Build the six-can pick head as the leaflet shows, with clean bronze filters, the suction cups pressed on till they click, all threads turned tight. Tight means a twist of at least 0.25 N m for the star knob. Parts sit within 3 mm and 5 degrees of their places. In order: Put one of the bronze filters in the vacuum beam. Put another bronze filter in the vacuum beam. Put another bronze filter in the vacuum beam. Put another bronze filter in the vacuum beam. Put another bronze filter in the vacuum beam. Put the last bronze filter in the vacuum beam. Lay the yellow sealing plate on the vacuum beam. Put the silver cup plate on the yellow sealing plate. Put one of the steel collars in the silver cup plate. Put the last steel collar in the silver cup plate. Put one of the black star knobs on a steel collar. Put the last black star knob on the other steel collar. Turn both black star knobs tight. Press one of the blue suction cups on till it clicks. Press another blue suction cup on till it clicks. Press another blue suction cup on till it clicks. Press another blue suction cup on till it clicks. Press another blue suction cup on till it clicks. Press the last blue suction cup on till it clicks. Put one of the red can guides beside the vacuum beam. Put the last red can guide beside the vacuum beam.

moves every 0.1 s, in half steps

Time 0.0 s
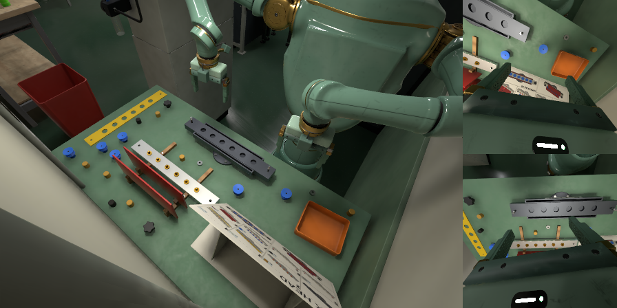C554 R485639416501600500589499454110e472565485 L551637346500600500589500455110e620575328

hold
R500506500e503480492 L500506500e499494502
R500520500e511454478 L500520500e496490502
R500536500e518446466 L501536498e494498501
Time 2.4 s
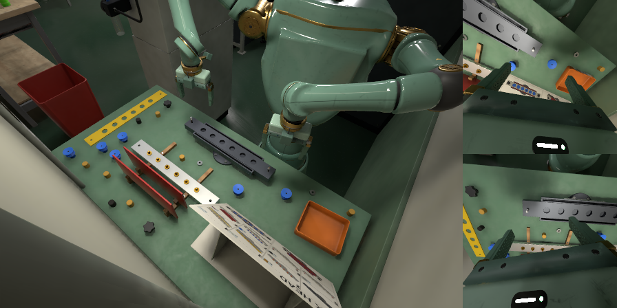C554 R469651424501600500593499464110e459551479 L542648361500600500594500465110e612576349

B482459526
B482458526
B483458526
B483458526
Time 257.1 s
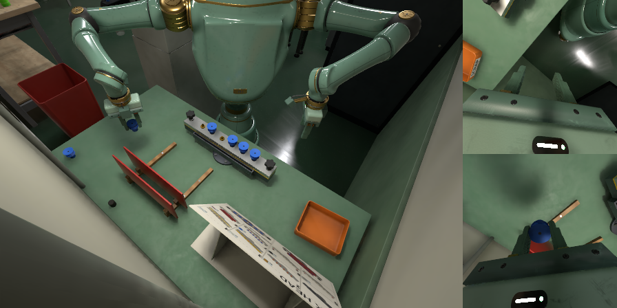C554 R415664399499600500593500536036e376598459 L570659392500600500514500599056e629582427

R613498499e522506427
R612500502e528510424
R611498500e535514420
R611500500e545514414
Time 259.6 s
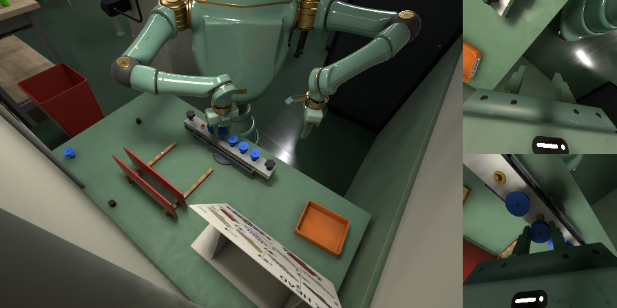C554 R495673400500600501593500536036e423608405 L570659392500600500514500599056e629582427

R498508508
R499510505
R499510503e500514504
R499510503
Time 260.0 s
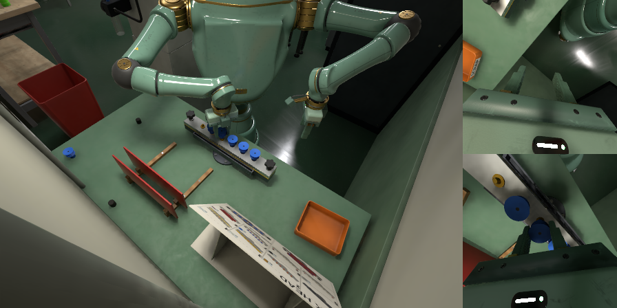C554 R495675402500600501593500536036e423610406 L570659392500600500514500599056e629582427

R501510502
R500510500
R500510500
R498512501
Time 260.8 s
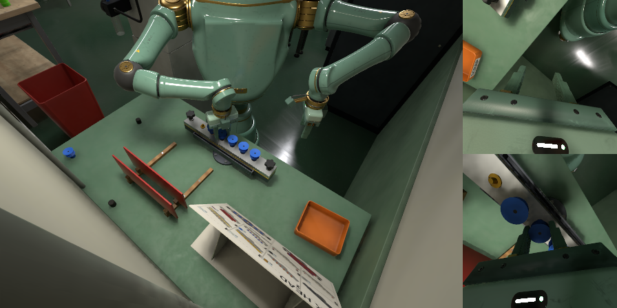C554 R495678402500600500593500536036e423612406 L570659393500600500514500599056e629582427

R500500500500500500500
hold
hold
hold
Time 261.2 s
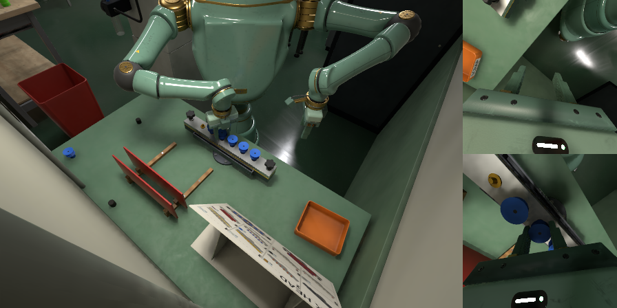C554 R495678402500600500593500536036e423612406 L570659392500600500514500599056e629582427

hold
hold
R498498501
R498496501
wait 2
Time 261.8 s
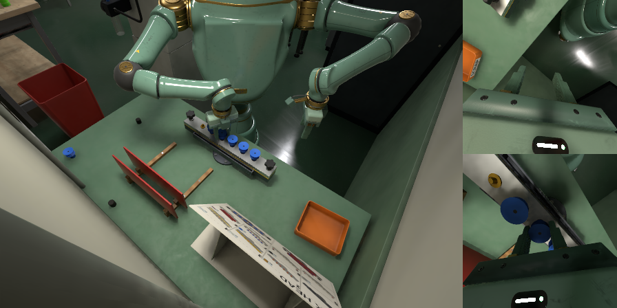C554 R495678402500600500593500536036e423612406 L570659392500600500514500599056e629582427

R498498501
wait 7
R498500501500500500520
hold
hold
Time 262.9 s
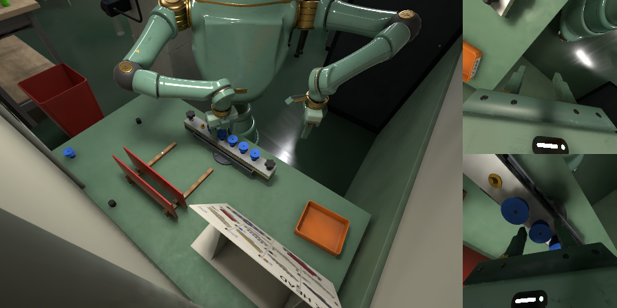C554 R494678402500600500593500536056e423612406 L570659392500600500514500599056e629582427

hold
R501494502
R501474502
R500454500
R496438500
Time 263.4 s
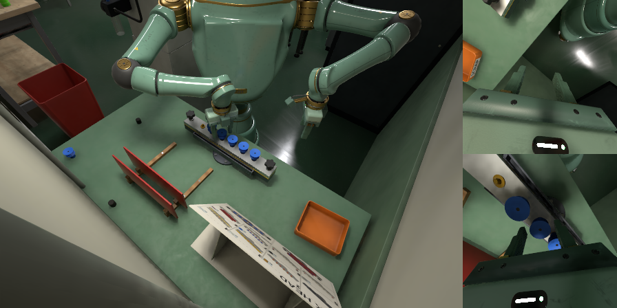C554 R495673402500600500593500536056e422608405 L570659392500600500514500599056e629582427

R488432500501496502500
R467438498501492502500
R443456498500486504500
R415474496500480504500
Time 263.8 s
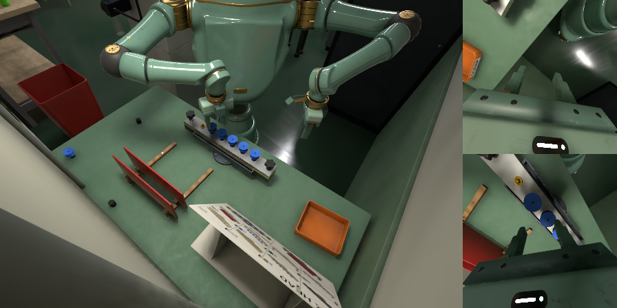C554 R490662401499600500592501540056e416599407 L570659392500600500514500599056e629582427

R396488496501476506500e414500552
R387496496501474506500
R387500496501474506500
R386500494501472506500
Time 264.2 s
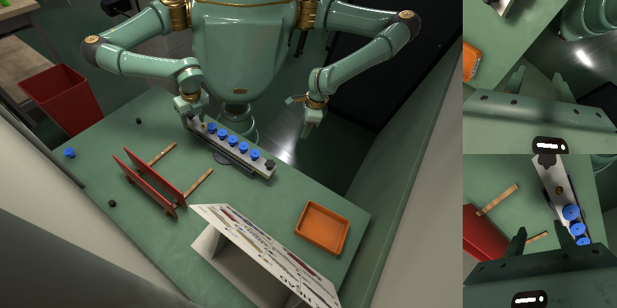C554 R468659400496600500583503556056e398599420 L570659392500600500514500599056e629582427

R388500493502472508500
R386500494502474508500
R386500494502474508500
R386500494502474508500
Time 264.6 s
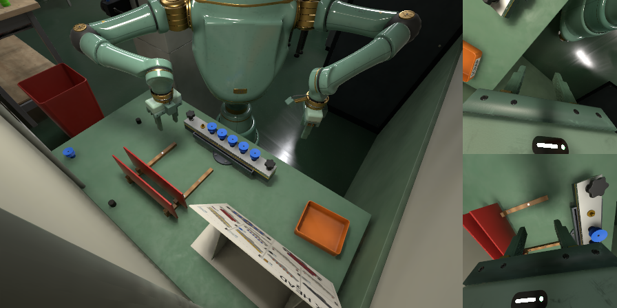C554 R442659398492600500569506573056e385599437 L570659392500600500514500599056e629582427

R386500494502474508500
R386500494502474508500
R388498493501474506500
R386498494502474508500
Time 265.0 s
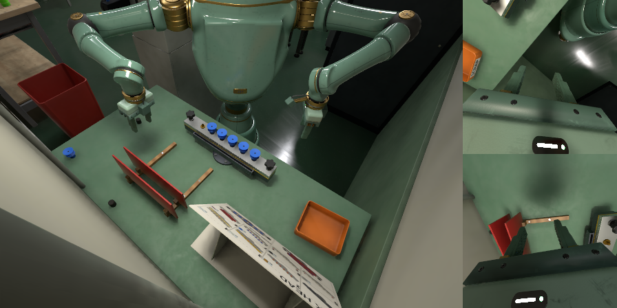C554 R418659397488599499553507584056e378598452 L570659392500600500514500599056e629582427

R386498494502474508500
R389498495504474507500
R389498495504472507500
R388498493502472508500
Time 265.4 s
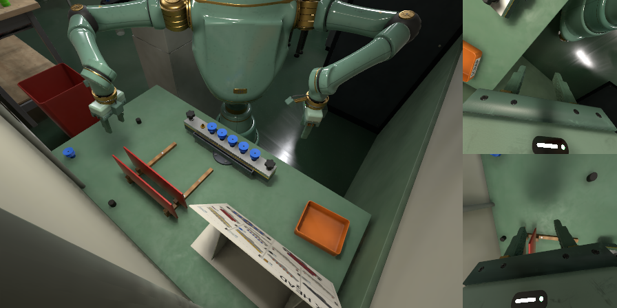C554 R394659396484599499535507593056e375596463 L570659392500600500514500599056e629582427

R389500495504474507500
R388498493504474507500
R388498493504474507500
R388502493504474507500
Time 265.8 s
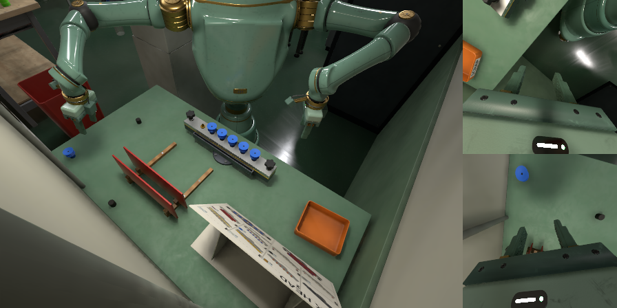C554 R371659394480598498517505598056e374595467 L570659392500600500514500599056e629582427

R388510493504474507500
R392522493504474507500
R399536494505476509500
R411554494504478507500
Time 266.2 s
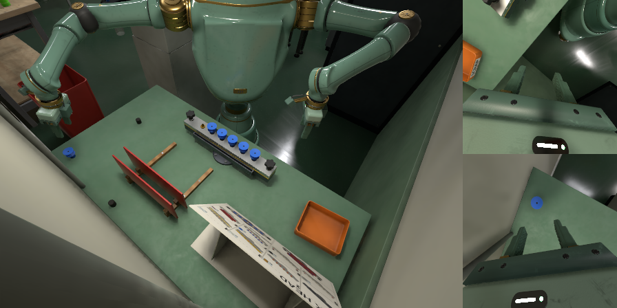C554 R348663393477597498499501600056e375596464 L570659392500600500514500599056e629582427

R427570494501482506500
R451582496500488504500
R476584498500494504500
R492570498e508518470
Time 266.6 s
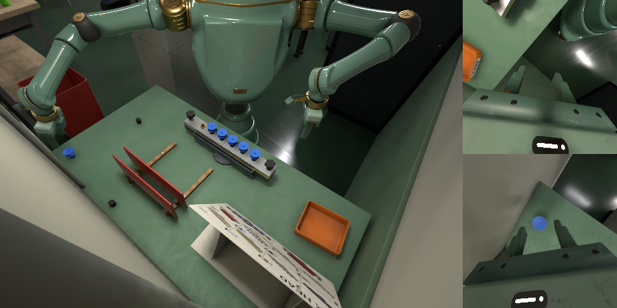C554 R337679393475597498489499599056e376602457 L570659392500600500514500599056e629582427

R501548497
R502522496
hold
hold
R503500501
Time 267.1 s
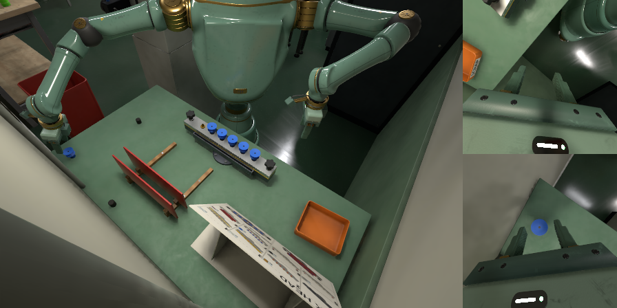C554 R336686392474596497489500599056e377603455 L570659392500600500514500599056e629582427

hold
R502504499
R503518498
R507532496
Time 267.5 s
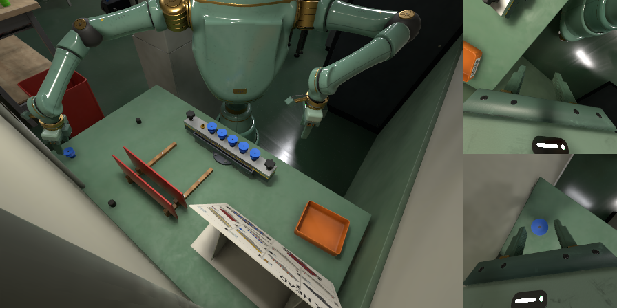C554 R337687392474596497489500599056e378604454 L570659392500600500514500599056e629582427

R507542496500498500500
R504544495
R503538498
R500528500
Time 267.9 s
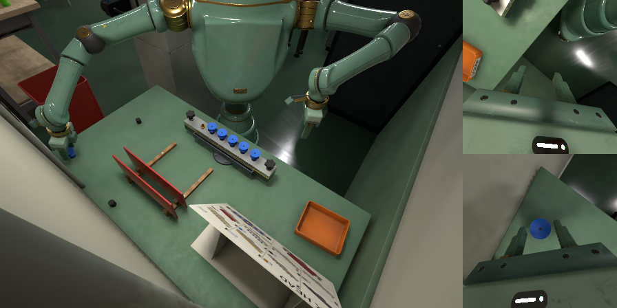C554 R338696391474597497489500599056e379608450 L570659392500600500514500599056e629582427

hold
R500504500
hold
hold
R501498502500500500460
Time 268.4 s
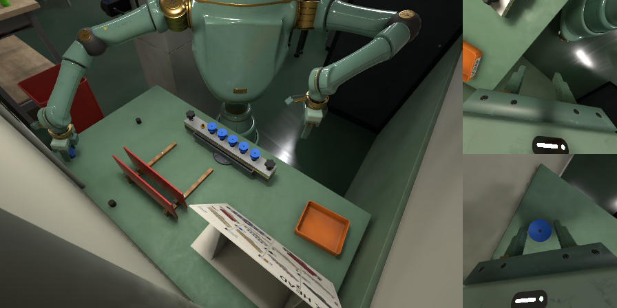C554 R338698391474596497489500599056e380609449 L570659392500600500514500599056e629582427

R501498502500500500460
R500498500500500500460
R500500500500500500490
R503498501500500500490
